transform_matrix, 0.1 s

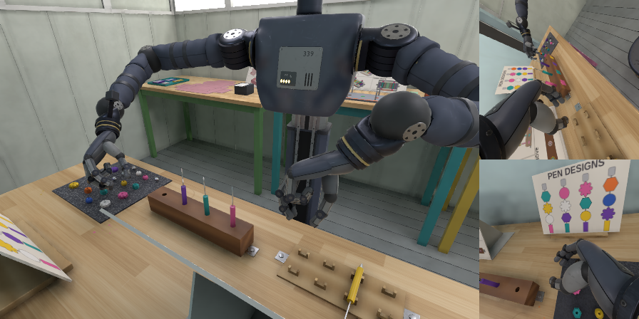R 540 -325 81, 9 74 -67, 97 -21 -10, 32, tips 15 23 124, 24 70 125, 6 70 125, -10 40 66, -21 39 60. L 507 132 101, 31 -5 -95, 11 99 -1, 28, tips 15 -25 124, 24 -68 126, 7 -68 125, -10 -40 66, -21 -39 60. Base. Camera 885 204 407, -79 -41 -46, -45 89 -3
right matrix: 0.213 0.972 0.094 0.540 0.644 -0.212 0.735 -0.325 0.735 -0.096 -0.671 0.081; gripper: 0.032; thumb: 0.015 0.023 0.124; index: 0.024 0.070 0.125; middle: 0.006 0.070 0.125; ring: -0.010 0.040 0.066; little: -0.021 0.039 0.060
left matrix: -0.943 0.115 0.312 0.507 0.105 0.993 -0.047 0.132 -0.315 -0.011 -0.949 0.101; gripper: 0.028; thumb: 0.015 -0.025 0.124; index: 0.024 -0.068 0.126; middle: 0.007 -0.068 0.125; ring: -0.010 -0.040 0.066; little: -0.021 -0.039 0.060
base: 0.000 0.000 0.000

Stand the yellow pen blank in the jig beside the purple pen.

right matrix: 0.213 0.972 0.094 0.540 0.644 -0.212 0.735 -0.326 0.735 -0.096 -0.671 0.081; thumb: 0.015 0.023 0.125
left matrix: -0.980 0.114 0.162 0.523 0.111 0.994 -0.022 0.171 -0.163 -0.003 -0.987 0.093; gripper: 0.029; middle: 0.006 -0.068 0.125; ring: -0.010 -0.040 0.065
